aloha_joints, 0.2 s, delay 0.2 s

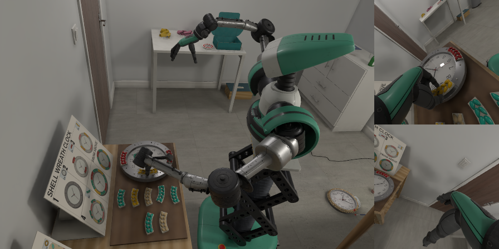R joints 3 115 22 116 101 -67 37, 442 -309 410, 0 0 -100, 100 0 0, 96, tips 15 -12 123, 21 106 124, 4 106 125, -13 107 122, -28 104 102. L joints 72 45 -83 77 109 -55 -57, 532 153 70, -1 -1 -100, -23 97 -1, 10, tips 15 -29 125, 15 -65 125, 6 -44 66, -10 -41 60, -22 -40 54. Torso joints 314. Base. Camera 369 909 955, 1 -79 -62, -99 -9 10
[1.248, 0.786, -1.442, 1.344, 1.898, -0.963, -1.000, 0.11, 0.015, -0.029, 0.125, 0.015, -0.065, 0.125, 0.006, -0.044, 0.066, -0.010, -0.041, 0.060, -0.022, -0.040, 0.054, 0.061, 2.004, 0.389, 2.033, 1.766, -1.161, 0.638, 1.00, 0.015, -0.012, 0.123, 0.021, 0.106, 0.124, 0.004, 0.106, 0.125, -0.013, 0.107, 0.122, -0.028, 0.104, 0.102, 0.314, 0.000, 0.000, 0.000]

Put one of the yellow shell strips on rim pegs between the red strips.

[1.243, 0.787, -1.441, 1.342, 1.897, -0.957, -1.005, 0.00, 0.016, -0.034, 0.123, 0.016, -0.060, 0.124, 0.006, -0.044, 0.067, -0.010, -0.041, 0.060, -0.021, -0.040, 0.054, 0.061, 2.004, 0.389, 2.033, 1.766, -1.161, 0.638, 1.00, 0.015, -0.012, 0.123, 0.021, 0.106, 0.124, 0.004, 0.106, 0.125, -0.013, 0.107, 0.122, -0.028, 0.104, 0.102, 0.314, 0.000, 0.000, 0.000]
